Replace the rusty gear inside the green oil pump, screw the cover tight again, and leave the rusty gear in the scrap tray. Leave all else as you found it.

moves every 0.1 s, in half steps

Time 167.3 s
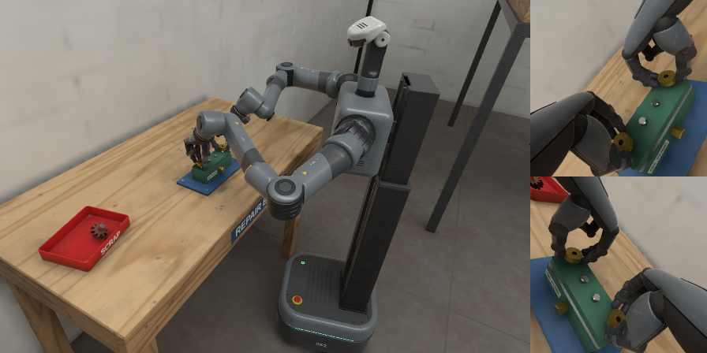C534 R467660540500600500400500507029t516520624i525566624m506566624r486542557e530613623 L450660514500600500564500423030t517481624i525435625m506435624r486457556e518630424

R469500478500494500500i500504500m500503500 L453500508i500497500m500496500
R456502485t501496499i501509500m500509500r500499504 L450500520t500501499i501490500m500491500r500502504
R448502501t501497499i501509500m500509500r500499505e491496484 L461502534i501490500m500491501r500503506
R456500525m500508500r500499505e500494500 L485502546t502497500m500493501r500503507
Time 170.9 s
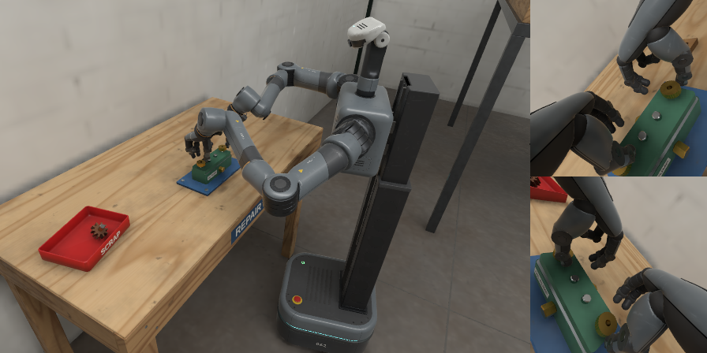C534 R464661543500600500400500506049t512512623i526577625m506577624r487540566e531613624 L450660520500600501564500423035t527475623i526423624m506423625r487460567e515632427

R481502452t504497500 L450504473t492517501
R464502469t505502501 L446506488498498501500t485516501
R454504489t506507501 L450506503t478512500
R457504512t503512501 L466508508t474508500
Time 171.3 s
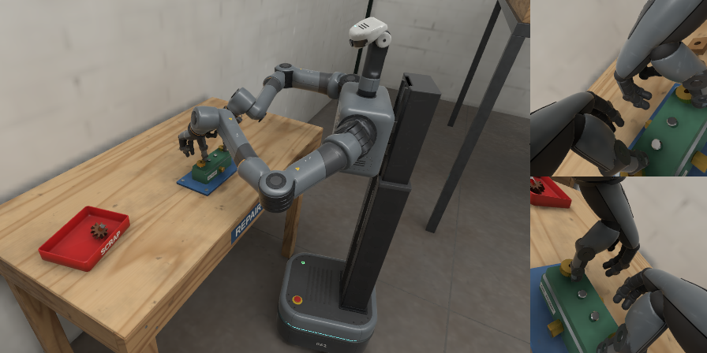C534 R459661538500600499400500505058t520502624i526577625m506577624r487540566e527613618 L444660522501600501566500425052t535492623i526423624m506423625r487460567e512632432

R466504531t500516500 L487508510t471503499
R487506542t495517499 L509506506t470499499
R509506548t491513499 L525508496t472497498
R529508536502500499500t488504499 L526508481t479498498
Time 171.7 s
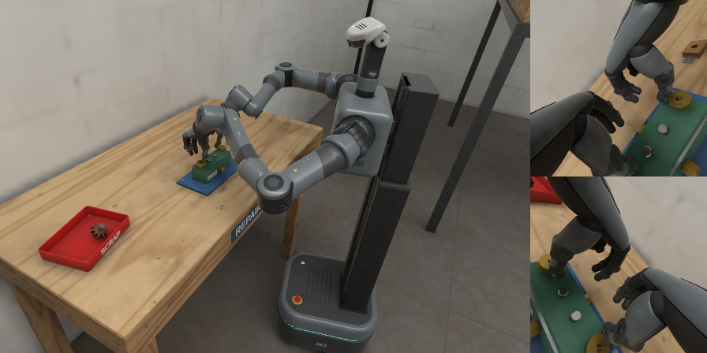C534 R457661546500600499400500507035t521526622i526577625m506577624r487540566e529613622 L449660525500600500567500425047t517486624i526423624m506423625r487460567e512633432

R542506509t491496501e514496522 L522508466498506501500t483500498
R536504478t494492501e504494505 L502506453t487501498
R523502460t497492501 L483504450t490503498
R509502466t501491501 L477504460
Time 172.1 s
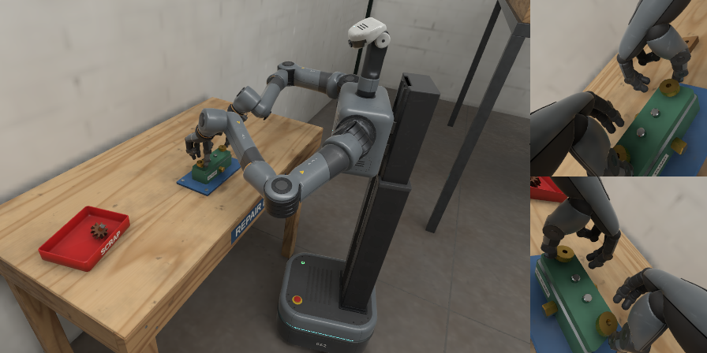C534 R465661543500600500400500506044t508517623i526577625m506577624r487540566e531613624 L450661518500600500565500424052t508492622i526423624m506423625r487460567e516632427

Rt506494501 Lt493495499
Rt508499501 L493502498t502495501
Rt508503500 L500498503500500500500t510496502
R501498502t507506500 Lt511496502
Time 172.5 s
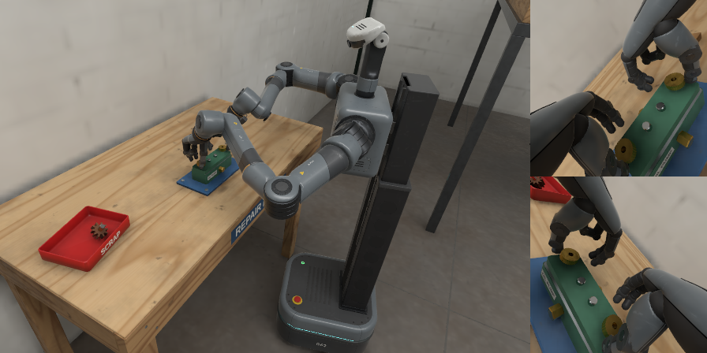C534 R464661541500600500400500506051t515510624i526577625m506577624r487540566e530613623 L449661516500600500565500424048t508488623i526423624m506423625r487460567e516632426

R499500498t506507500 L497500502t513494501
R488500487t505507500 L480500503t511493500
R478500477500500500500t503508500 L465500506t510492500
R466500485 L460500520t507489500
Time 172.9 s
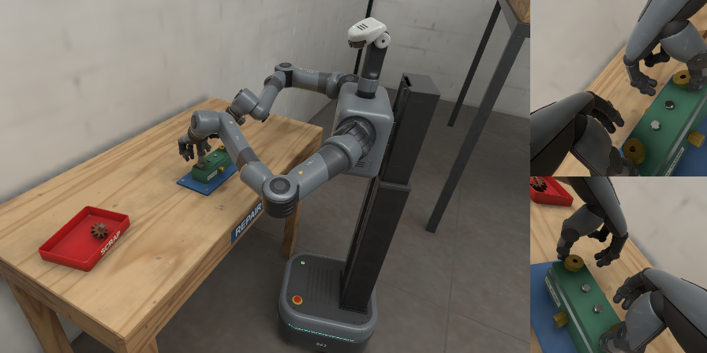C534 R462661537500600500400500506047t521514624i526577625m506577624r487540566e528613620 L444661516500600500565500424053t517493624i526423624m506423625r487460567e515632428

R458502501t499508499 L466502535t504485499
R465502524 L491500544t505483499
R480500537t497502500 L517498542t504489499
R503500540t496499500 L536498525t502495500
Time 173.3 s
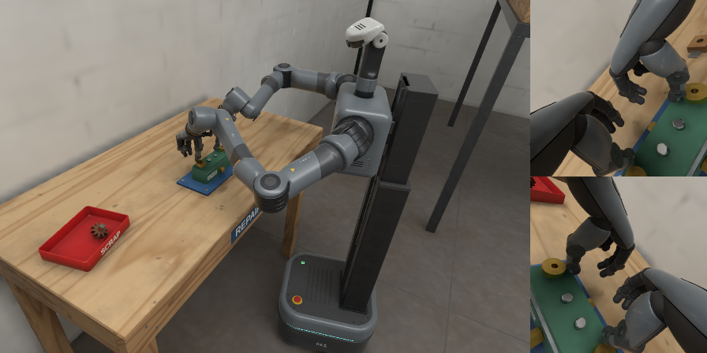C534 R455662543500600500400500506040t520521623i526577625m506577624r487540566e528614619 L443661524500600500565500424037t521477623i526423624m506423625r487460567e510633434

R522500533t496497500 L542498503t497504501
R534502512t496495500 L538500481t496507501e522492469
R539502496t497493501 L527500470
R536502478500498500500t499491501e501498502 L510502463t497506500
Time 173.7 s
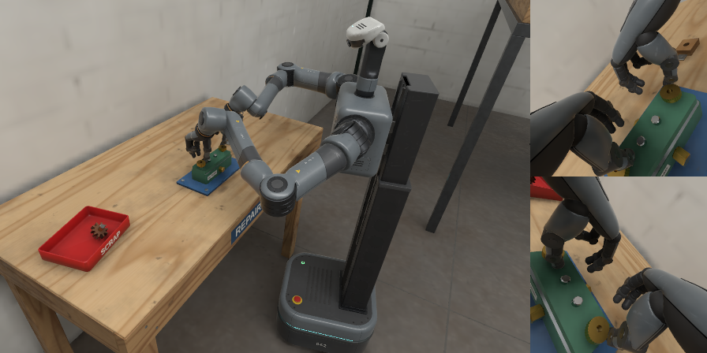C534 R462662546500600500400500506041t514520623i526577625m506577624r487540566e532614625 L450661521500600500565500424038t521478624i526423624m506423625r487460567e514632429

R526500461t501491501e489496486 L487502460t495508500
R506498448t503493501e476498468 L466500468t493508500
R485500446t505497500e472498459 L447502480t490506500
R456502465t504501500 L444502502t489497499
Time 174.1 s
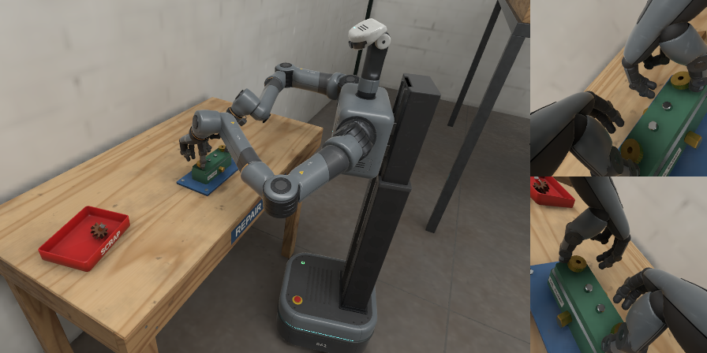C534 R462661536500600500400500505050t516511624i526577625m506577624r487540566e528613619 L444661515500600500566500425053t516493624i526423624m506423625r487460567e515632428

R441504494t502504500 L459502528t493490499
R463502530t500505500 L490500543t497492499
R494498552 L517496542t502495500
R508496557 L536498525t504498501
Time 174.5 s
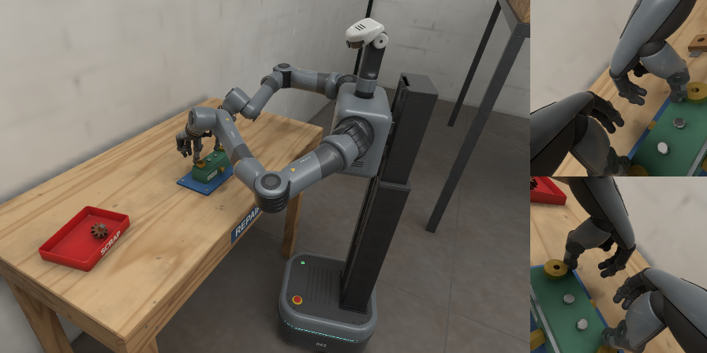C534 R455662542500600500400500505041t520520623i526577625m506577624r487540566e527613619 L443661524500600500565500424041t511481623i526423624m506423625r487460567e511633433

R514500552 L545500506t507500501
R538502527500500500500 L542502486t506504501
R553498498e516492521 L532502469t504507501
R539498468 L510502457t502508501
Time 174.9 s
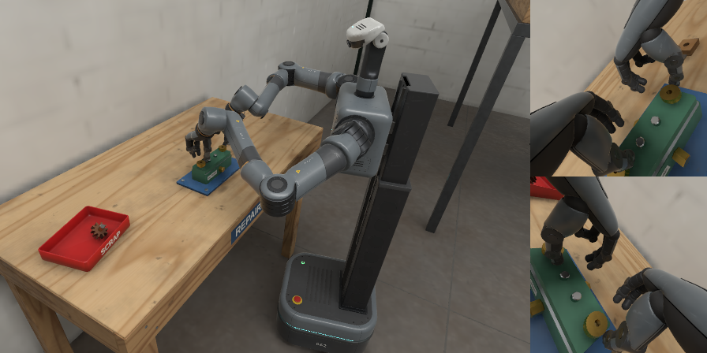C534 R463662547500600499400500506044t517517624i526577625m506577624r487540566e533613626 L451661521500600500565500424039t521479623i526423624m506423625r487460567e514633429

R514498452 L486502455t499508501
R496502448 L467502462t496508500
R482502449t504503500 L452504469t493504500
R458502467t505507500 L443502498t492496499
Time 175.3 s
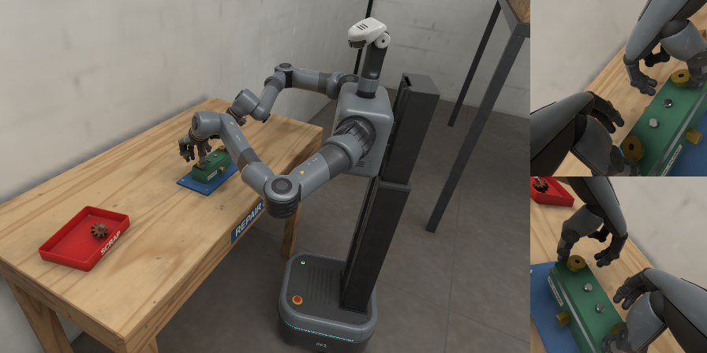C534 R462662536500600500400500505047t516514624i526577625m506577624r487540566e528614619 L444661514500600500565500424051t519491624i526423624m506423625r487460567e516632427

R442502493t503507500 L451502532t494493500
R462500526t501502500 L488502547t498494500
R492498549t499500500 L525496546t500496500
R509498556t499499500e528496544 L544496539t502497500
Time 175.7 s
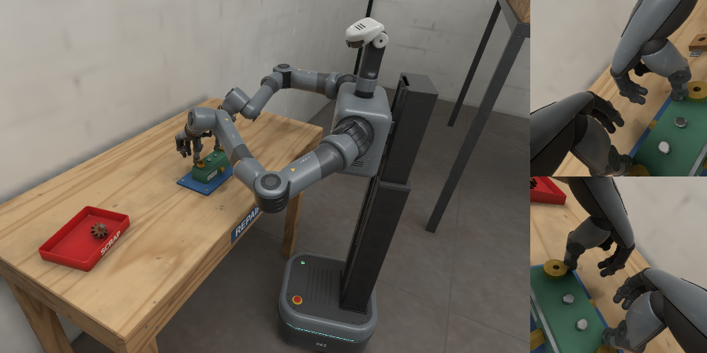C534 R455662542500600500400500505040t519521623i526577625m506577624r487540566e527614619 L443661524500600500565500424042t514482623i526423624m506423625r487460567e511633434

R516500551t498497500e526490541 L548500527
R535502526t497495500 L545502494
R550500500t499498500 L536500461
R538498471 L507496450t500501500
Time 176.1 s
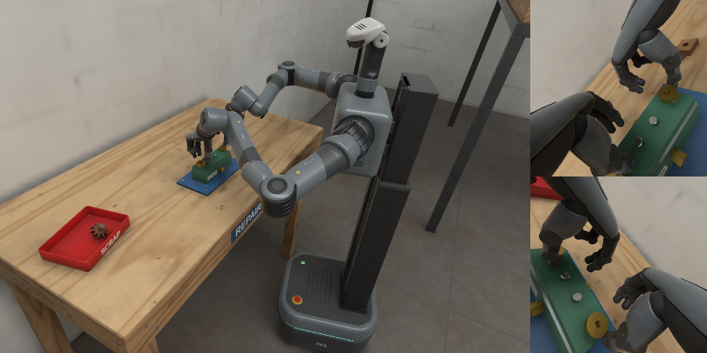C534 R463662547500600500400500506044t516516623i526577625m506577624r487540566e533613626 L451661521500600500565500424042t518482624i526423624m506423625r487460567e514633429

R517500452 L481500454
R497500450 L461502462
R481500452t504503500 L448502471t493498499e494488502
R458502467t504506500 L443502500
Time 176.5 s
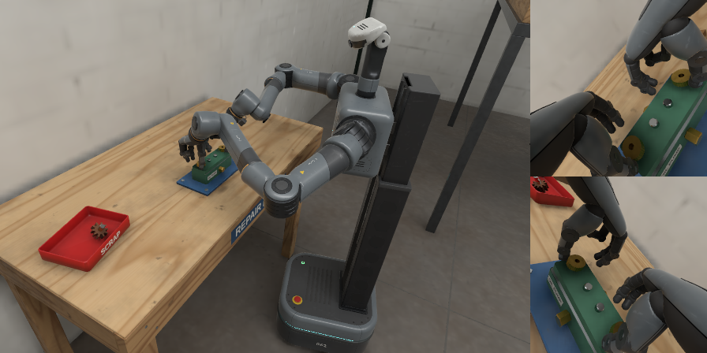C534 R462662536500600500400500505047t516514624i526577625m506577624r487540566e528614620 L444661514500600500565500424048t517488624i526423624m506423625r487460567e516631427

R441502492t503506500 L450502533t496490499
R461502524t501503500 L488500547t500496500
R492498549t499500500e517494530 L525496546t501499500
R508496557t499499500e524492542 L544496539
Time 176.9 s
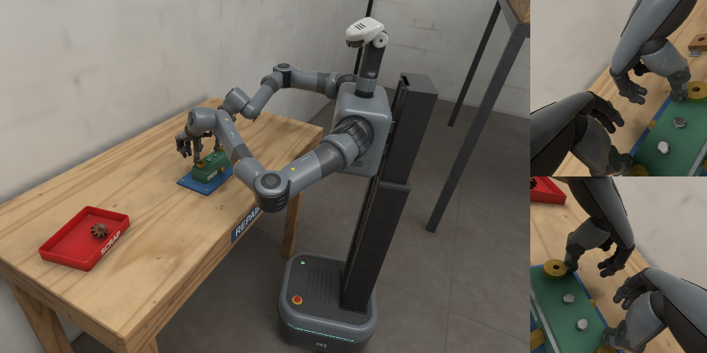C534 R455662543500600500400500506040t519521623i526577625m506577624r487540566e527613619 L443661524500600500565500424041t515481623i526423624m506423625r487460567e511632433

R514498552e526494541 L546498525t502502500
R535502526t497495500 L542502493
R550500497t499498500 L532500463
R540500470 L508500451
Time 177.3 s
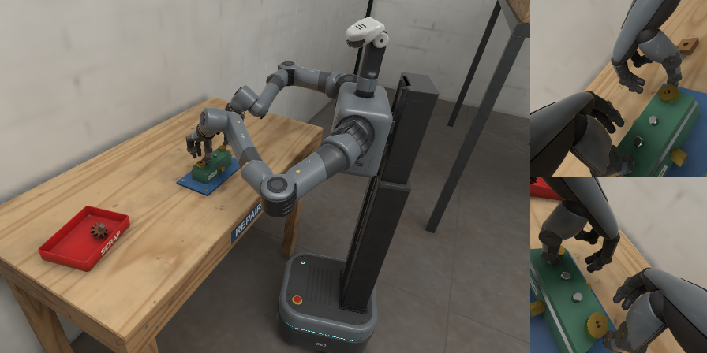C534 R463662547500600500400500506045t516516623i526577625m506577624r487540566e533613626 L451661521500600500565500424043t518483623i526423624m506423625r487460567e514633429

R515498454 L482498456
R497500450 L462500463t497501500
R481502452t504503500 L448502471t494498500
R456502468t504506500 L443502500t493492500
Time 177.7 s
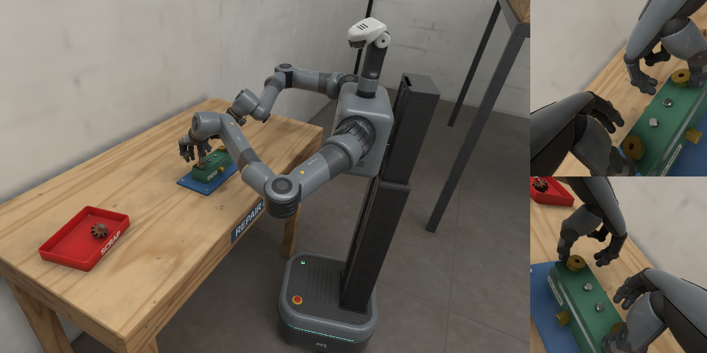C534 R462662536500600500400500505047t516514624i526577625m506577624r487540566e528614620 L444661514500600500565500424048t517488624i526423624m506423625r487460567e516631427

R441502492t503506500e484494472 L451500534t496491500
R462500526t501503500 L488500547t499496500
R492498549t499500500 L525496546t501500500
R509498556t499499500 L544496539t502501500
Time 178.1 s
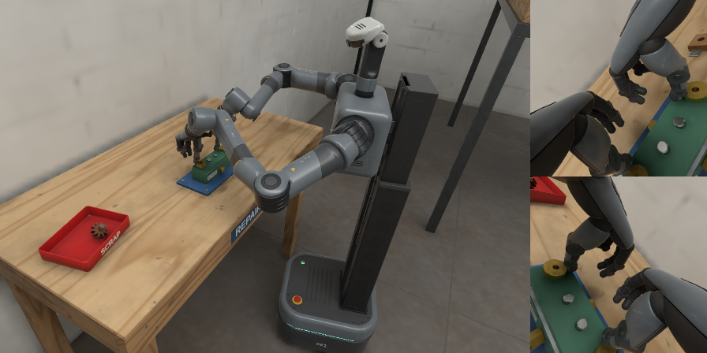C534 R455662542500600500400500506040t519521623i526577625m506577624r487540566e527613619 L443661524500600500565500424041t515481623i526423624m506423625r487460567e511633433

R514500549 L545498526
R535502526t497495500 L542502493t502502500
R550500500 L534500462
R538500471t500499500e498498497 L508498451
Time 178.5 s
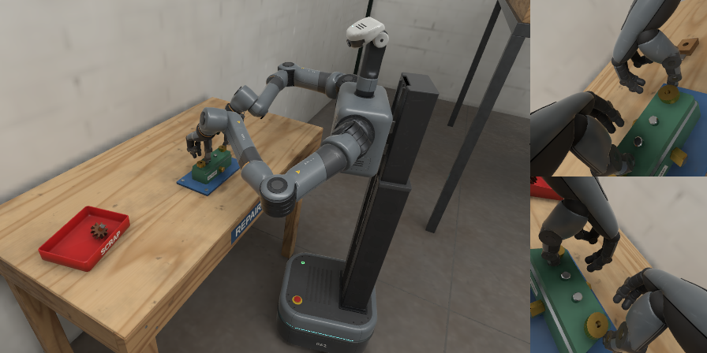C534 R463662547500600500400500506045t516516623i526577625m506577624r487540566e533614626 L451661521500600500565500424043t518483623i526423624m506423625r487460567e514633429

R520498457e484496479 L486500455t499501500
R518500467e488498484 L490500463
R522502483t503503500e499500498 L503502468t494500500
R515502494e502496503 L507500482t495498500
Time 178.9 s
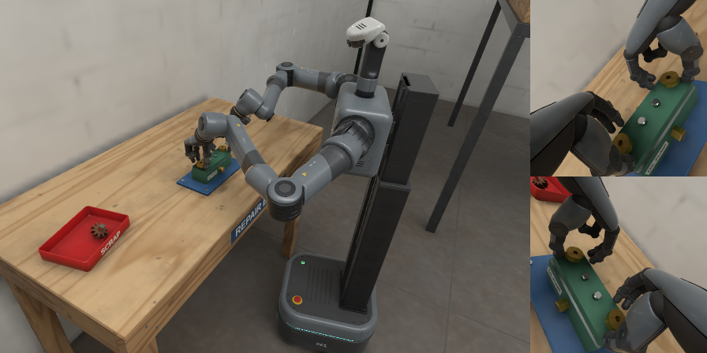C534 R467662541500600500400500506045t517516623i526577625m506577624r487540566e531613624 L451662514500600500565500424044t517484624i526423624m506423625r487460567e519631424

R507500500e500500500 Lt499499500
hold
Lt501500500
R498500501 L498502501
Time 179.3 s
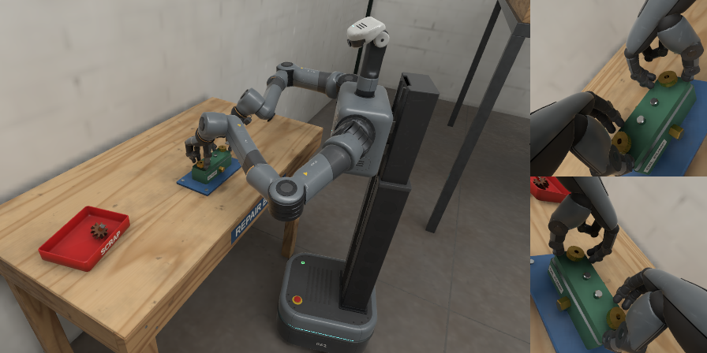C534 R468662541500600500400500506044t517516623i526577625m506577624r487540566e531613624 L451661514500600500565500424044t516484624i526423624m506423625r487460567e519631423

hold
L495500506
L485500516
L474500512
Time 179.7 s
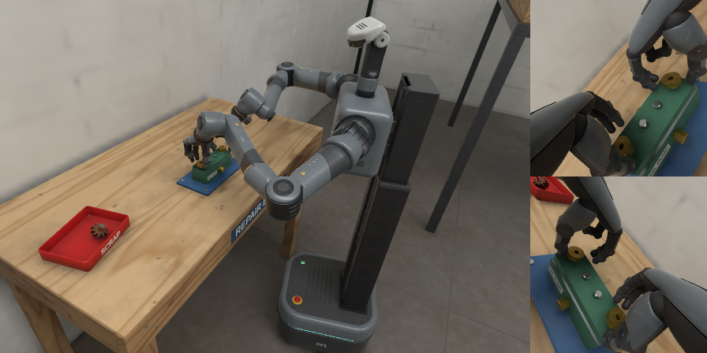C534 R468662541500600500400500506044t517516623i526577625m506577624r487540566e531613624 L449662516500600500565500424048t517488624i526423624m506423625r487460567e517631425

L464500495
L455500496t500493500
L448500521t500491500
L471500542t501493499
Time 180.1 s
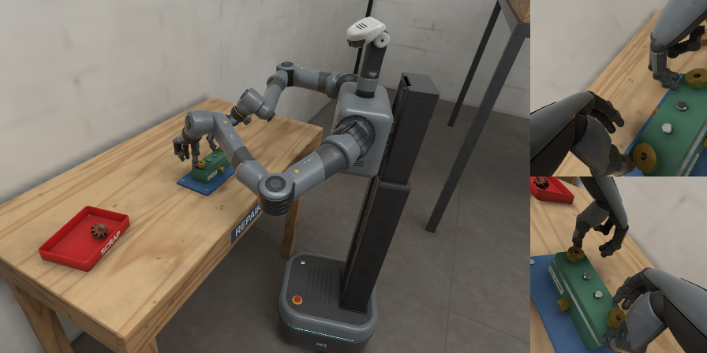C534 R468662541500600500400500506044t517516623i526577625m506577624r487540566e531613624 L440662518501600500565500424043t517483624i526423624m506423625r487460567e513632431

L508498544t500497500
L535498536t500501500
L544498529
L543500510
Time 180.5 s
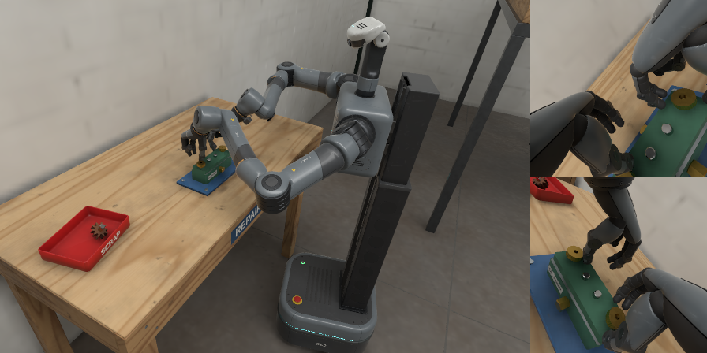C534 R468662541500600500400500506044t517516623i526577625m506577624r487540566e531613624 L447661526500600500565500424042t517482624i526423624m506423625r487460567e511633434

L540500477t500502500
L522500456
L494500455e518484471
R500500497 L470500460
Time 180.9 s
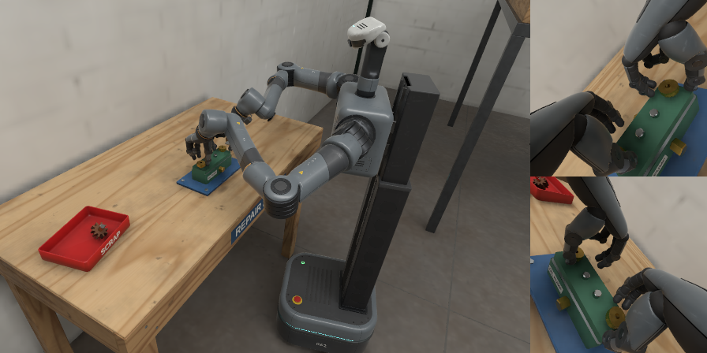C534 R468662541500600500400500506044t517516623i526577625m506577624r487540566e531613624 L450661518500600500565500424045t523485624i526423624m506423625r487460567e516632427

L455500464t494502500
L444500482
L440502517t492491499
L467502542t496492499
